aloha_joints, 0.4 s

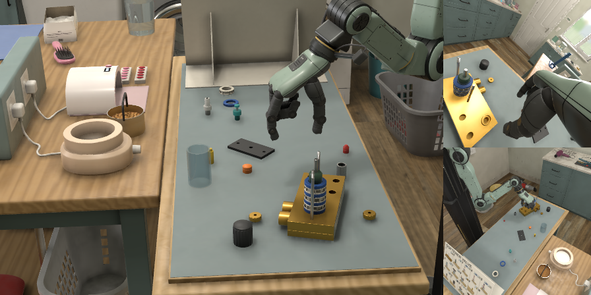R joints -26 1 125 -19 -96 25, 502 148 156, -5 -1 -100, 99 -12 -4, 48, tips 20 10 149, 19 102 150, 8 53 89, -13 48 80. Torso joints 793. Base. Camera 1059 1447 808, -26 -86 -44, -95 31 -3
[-0.446, 0.014, 2.188, -0.325, -1.679, 0.442, 0.42, 0.020, 0.010, 0.149, 0.019, 0.102, 0.150, 0.008, 0.053, 0.089, -0.013, 0.048, 0.080, 0.793, 0.000, 0.000, 0.000]

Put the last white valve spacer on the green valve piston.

[-0.175, -0.099, 2.257, -0.208, -1.578, 0.270, 0.42, 0.019, 0.010, 0.149, 0.020, 0.102, 0.150, 0.008, 0.053, 0.089, -0.013, 0.048, 0.079, 0.793, 0.000, 0.000, 0.000]
